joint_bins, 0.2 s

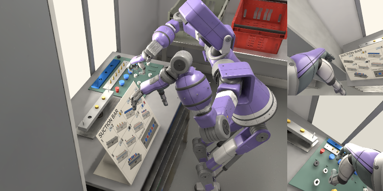R joints 119 68 -101 126 45 -78 90, 491 -272 906, 1 0 -100, 91 -41 1, 20, tips 17 22 106, 17 72 108, 6 44 74, -10 40 66. L joints 114 69 -26 102 80 -115 23, 434 388 1221, 0 0 -100, -100 0 0, 96, tips 15 12 123, 21 -106 124, 4 -106 125, -13 -107 122. Torso joints 393. Base. Camera 473 1371 2033, -1 -79 -62, -100 2 0

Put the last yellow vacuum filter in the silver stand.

121 159 126 147 117 136 123 54 128 128 128 128 128 128 128 128 128 128 128 128 128 128 128 128 128 128 128 255 128 128 128 128 128 128 128 128 128 128 128 128 128 128 128 128
